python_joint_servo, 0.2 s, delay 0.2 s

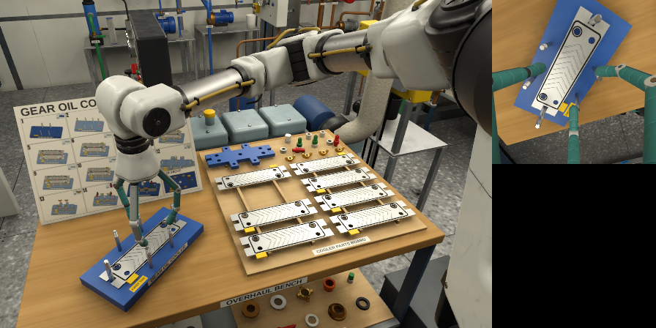R joints 52 59 -67 113 69 -88 -105, 511 -307 946, 1 0 -100, -91 42 0, 78, tips 0 -52 199, 36 21 199, -37 21 199. Torso joints 499. Base. Camera 244 213 1483, 9 -82 -56, -99 -12 1
arm.servo_j([0.911, 1.026, -1.161, 1.973, 1.196, -1.539, -1.827])
arm.gripper.move(0.078)
arm.move_thumb(0.000, -0.052, 0.199)
arm.move_index(0.036, 0.021, 0.199)
arm.move_middle(-0.037, 0.021, 0.199)
torso.move(0.499)
base.move(0.000, 0.000, 0.000)

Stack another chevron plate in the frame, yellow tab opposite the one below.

arm.servo_j([0.805, 1.343, -1.096, 2.099, 1.291, -1.415, -1.737])
arm.gripper.move(0.087)
arm.move_thumb(0.000, -0.050, 0.199)
arm.move_index(0.043, 0.025, 0.199)
arm.move_middle(-0.043, 0.025, 0.199)
base.move(0.000, 0.000, 0.001)
